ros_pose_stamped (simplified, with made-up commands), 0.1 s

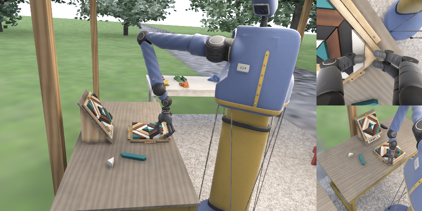R 169 -508 883, 0 0 -100, 12 99 0, 17, tips 0 -20 158, 15 19 160, -15 19 160. Base. Camera 1479 119 1659, -83 -44 -35, -49 87 6
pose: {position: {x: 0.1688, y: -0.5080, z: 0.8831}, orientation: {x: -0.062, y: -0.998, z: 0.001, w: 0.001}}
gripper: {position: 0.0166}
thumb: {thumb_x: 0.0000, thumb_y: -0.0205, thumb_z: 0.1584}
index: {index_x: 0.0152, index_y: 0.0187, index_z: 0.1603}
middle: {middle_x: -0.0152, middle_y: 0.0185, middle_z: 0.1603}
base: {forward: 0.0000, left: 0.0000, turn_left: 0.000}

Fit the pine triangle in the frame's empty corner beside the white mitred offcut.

pose: {position: {x: 0.1693, y: -0.5072, z: 0.8789}, orientation: {x: -0.061, y: -0.998, z: 0.001, w: 0.001}}
gripper: {position: 0.0018}
thumb: {thumb_x: 0.0000, thumb_y: -0.0120, thumb_z: 0.1541}
index: {index_x: 0.0152, index_y: 0.0116, index_z: 0.1571}
middle: {middle_x: -0.0152, middle_y: 0.0115, middle_z: 0.1571}
